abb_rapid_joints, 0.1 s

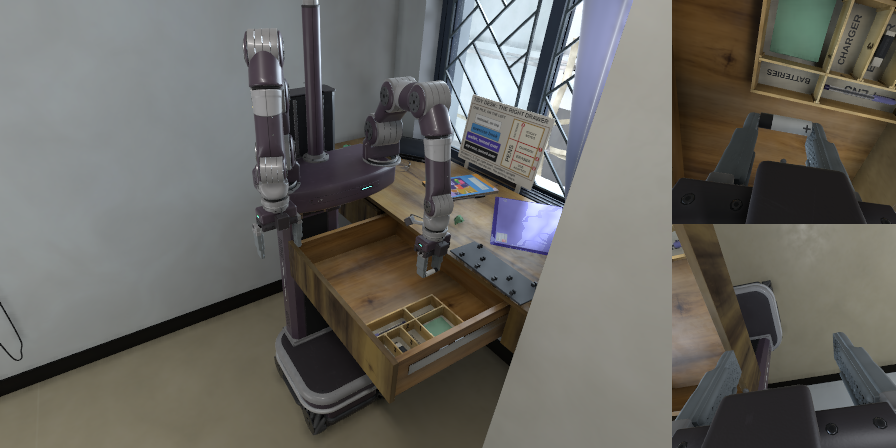R joints 24 -4 30 135 0 18 -24, 256 -278 1065, 1 0 -100, 0 -100 0, 94. L joints -10 34 34 97 -1 15 14, 405 129 927, -1 1 -100, 5 -100 -1, 48. Torso joints 824. Base. Camera 1100 -587 1696, -73 42 -54, 50 87 -1
T_ROB_R: MoveAbsJ [24.1,-3.8,29.9,134.9,-0.3,18.4,-23.9], vmax, fine, tool0;
T_ROB_R: g_MoveTo 94.0;
T_ROB_L: MoveAbsJ [-9.9,34.3,34.4,96.7,-1.2,15.5,13.6], vmax, fine, tool0;
T_ROB_L: g_MoveTo 48.2;
Set_torso [824.4];
Set_base [0.0,0.0,0.0];

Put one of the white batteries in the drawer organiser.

T_ROB_R: MoveAbsJ [24.2,-3.9,29.9,134.9,0.0,18.4,-24.2], vmax, fine, tool0;
T_ROB_L: MoveAbsJ [-10.5,41.9,36.0,91.3,0.1,11.2,10.9], vmax, fine, tool0;
T_ROB_L: g_MoveTo 38.3;
